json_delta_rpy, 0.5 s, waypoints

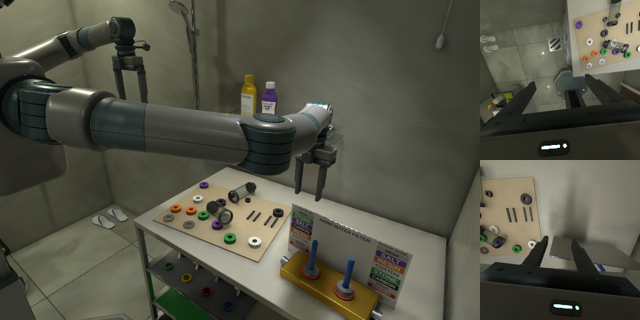R 596 -607 219, 0 -1 -100, -8 -100 1, 60. L 490 103 445, 0 0 -100, 0 -100 0, 128. Base. Camera -158 -860 678, 75 52 -41, 57 -82 1

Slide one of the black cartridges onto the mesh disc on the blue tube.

{"right": {"position": {"x": 97.6, "y": 131.6, "z": -88.5}, "rotation": {"roll": 0.4, "pitch": -0.1, "yaw": 1.6}}, "left": {"position": {"x": 0.2, "y": 0.2, "z": -0.1}, "rotation": {"roll": -0.1, "pitch": 0.0, "yaw": 0.0}}, "base": {"forward": 0.1, "left": 0.1, "turn_left": 0.0}}
